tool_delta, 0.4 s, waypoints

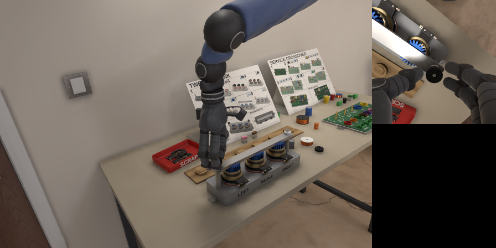R 48 386 608, 0 100 -1, -44 -1 -90, 36, tips 0 -30 177, 15 28 178, -15 28 178. Base. Camera 1382, -4 40 92, 99 11 0

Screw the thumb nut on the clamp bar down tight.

R498501500500500417500t500500499i500501500m500500500 B500500500
